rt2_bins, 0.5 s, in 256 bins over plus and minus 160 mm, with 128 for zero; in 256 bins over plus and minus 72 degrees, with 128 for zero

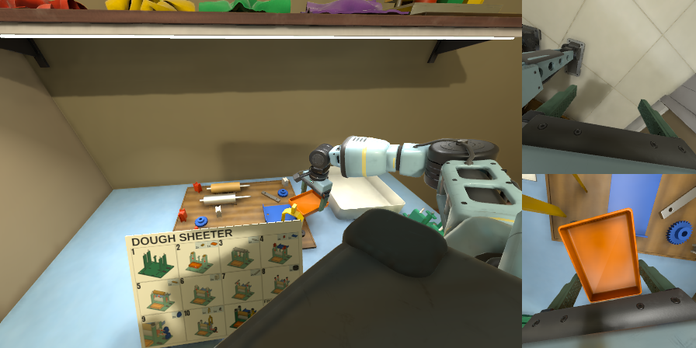R 416 -515 929, 0 0 -100, 99 -10 0, 96. L 14 323 417, -1 0 -100, 2 100 0, 110. Base. Camera 110 -51 1440, 67 -46 -59, -57 -83 0

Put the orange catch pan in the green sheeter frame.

0 128 128 128 128 128 128 47 128 128 128 128 128 128 0 133 144 104
